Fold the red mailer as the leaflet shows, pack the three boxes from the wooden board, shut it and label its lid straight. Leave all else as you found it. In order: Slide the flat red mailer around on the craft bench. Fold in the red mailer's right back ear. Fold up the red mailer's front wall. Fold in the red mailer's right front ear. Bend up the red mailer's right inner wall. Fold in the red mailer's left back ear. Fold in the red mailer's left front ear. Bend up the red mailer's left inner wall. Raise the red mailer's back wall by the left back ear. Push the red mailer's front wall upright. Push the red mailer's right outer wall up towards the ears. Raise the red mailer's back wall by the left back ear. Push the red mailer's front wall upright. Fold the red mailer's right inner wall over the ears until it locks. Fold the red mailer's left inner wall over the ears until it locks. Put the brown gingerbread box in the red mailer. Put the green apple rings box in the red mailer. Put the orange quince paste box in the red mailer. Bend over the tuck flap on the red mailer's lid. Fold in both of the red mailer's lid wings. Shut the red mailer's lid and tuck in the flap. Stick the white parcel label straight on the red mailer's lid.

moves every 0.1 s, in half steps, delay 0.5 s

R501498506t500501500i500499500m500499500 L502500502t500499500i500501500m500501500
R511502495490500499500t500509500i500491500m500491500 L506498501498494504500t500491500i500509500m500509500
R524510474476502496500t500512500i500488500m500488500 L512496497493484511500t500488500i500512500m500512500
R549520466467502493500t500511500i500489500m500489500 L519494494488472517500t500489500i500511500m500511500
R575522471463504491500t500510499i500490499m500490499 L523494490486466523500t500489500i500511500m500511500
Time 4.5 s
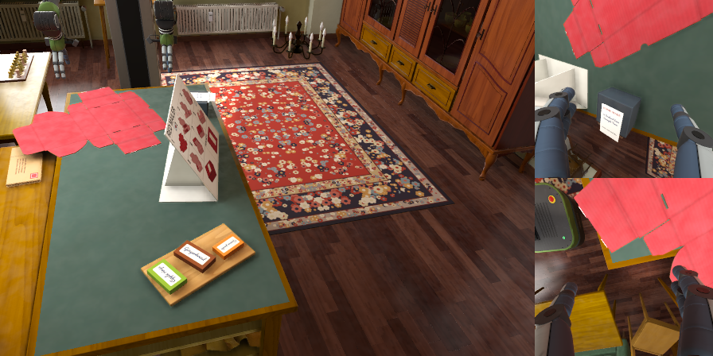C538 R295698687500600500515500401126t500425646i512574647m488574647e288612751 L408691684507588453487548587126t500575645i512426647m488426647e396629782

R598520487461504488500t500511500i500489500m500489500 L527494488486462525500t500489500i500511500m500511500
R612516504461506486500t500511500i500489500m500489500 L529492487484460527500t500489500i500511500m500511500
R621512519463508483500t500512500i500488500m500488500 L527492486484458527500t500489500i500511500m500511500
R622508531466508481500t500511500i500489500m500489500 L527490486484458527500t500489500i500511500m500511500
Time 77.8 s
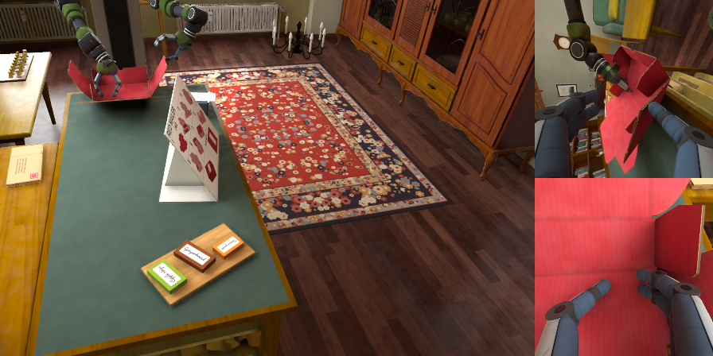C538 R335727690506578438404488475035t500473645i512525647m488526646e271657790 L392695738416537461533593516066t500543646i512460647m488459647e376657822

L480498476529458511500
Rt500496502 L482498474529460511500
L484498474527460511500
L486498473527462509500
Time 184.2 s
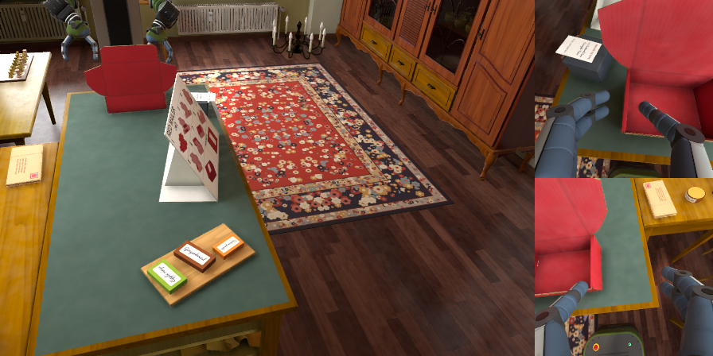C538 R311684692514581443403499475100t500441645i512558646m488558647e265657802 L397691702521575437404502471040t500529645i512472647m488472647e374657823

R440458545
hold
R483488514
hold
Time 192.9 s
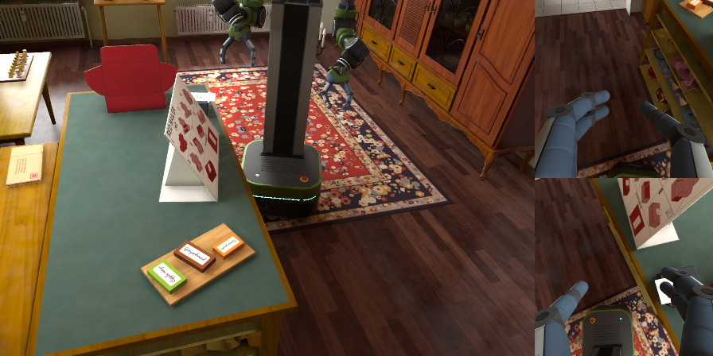C538 R484669658496585447400500508100t500441645i512558646m488558647e498656763 L582691615498575433400502505040t500529645i512472647m488472647e602657737

B569540480
B569541480
B569540479
B569540479
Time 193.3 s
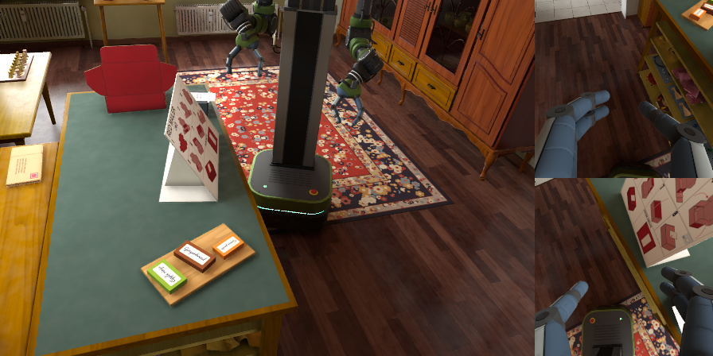C538 R492669631493585447401500514100t500441645i512558646m488558647e514656732 L588691582494575434401502511040t500529645i512472647m488472647e616657700

B569539479
B569540480
B569541480
B569542480
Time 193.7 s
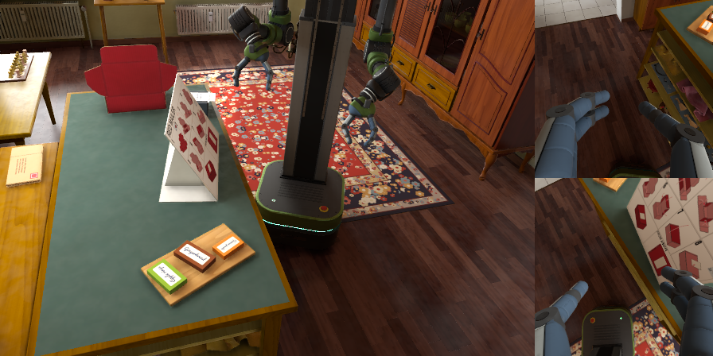C538 R499669607490585448402500518100t500441645i512558646m488558647e525656712 L592691554491575434401501516040t500529645i512472647m488472647e624657676

B568541480
B567539480
B567537480
B567537480
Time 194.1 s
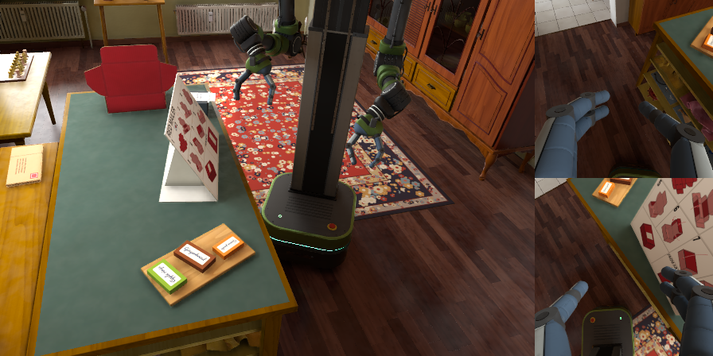C538 R501669580487585449403500524100t500441645i512558646m488558647e536655686 L591691522487575435402502522040t500529645i512472647m488472647e633657644

B565537481
B562536481
B560536482
B559536483
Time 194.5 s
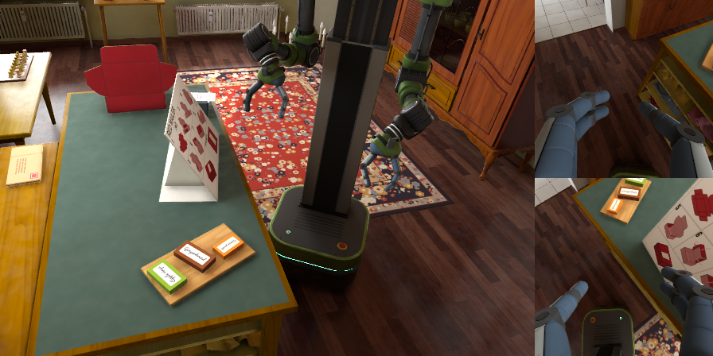C538 R509668555484584449405499530100t500441645i512558646m488558647e545656655 L595690492483574435404501527040t500529645i512472647m488472647e640657608

B558535484
B556533484
B554531484
B551529484
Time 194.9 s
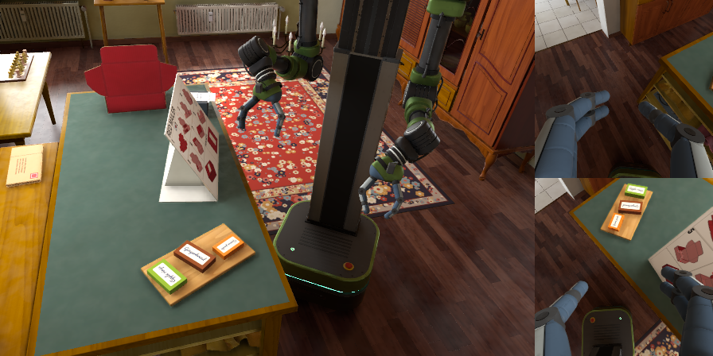C538 R506669531482585450406501535100t500441645i512558646m488558647e551656627 L589690463480574436406503533040t500529645i512472647m488472647e643657574

B548528485
B545527486
B543526488
B540524489
